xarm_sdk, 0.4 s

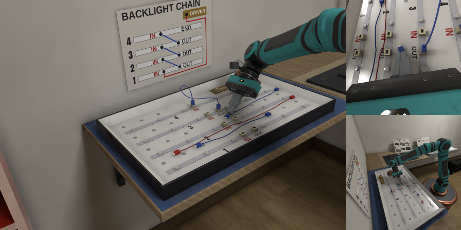R 639 -356 37, 17 71 -69, 97 -23 0, 0. Camera 276 534 554, 49 -72 -48, -84 -53 -7
arm.set_servo_cartesian([638.9, -356.2, 37.4, -179.9, -46.8, 76.7])
arm.set_gripper_position(0)

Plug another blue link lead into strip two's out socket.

arm.set_servo_cartesian([639.4, -353.7, 37.4, -180.3, -47.2, 78.0])
arm.set_gripper_position(178)
